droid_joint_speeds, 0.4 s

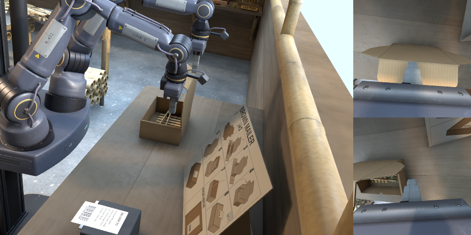R joints -57 50 -60 80 35 73 0, 505 -21 186, 1 21 -98, -6 -98 -21, 0. L joints -34 37 -42 64 4 86 -5, 545 197 259, 1 0 -100, -5 -100 0, 0. Torso joints 441. Base. Camera 605 -1067 691, -7 89 -45, 98 15 13

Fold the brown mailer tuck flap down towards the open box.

[0.00, 0.01, 0.00, 0.00, 0.00, -0.01, 0.00, 1.00, 0.01, 0.01, 0.00, 0.02, 0.00, -0.03, 0.00, 1.00, 0.000, 0.000, 0.000, 0.000]
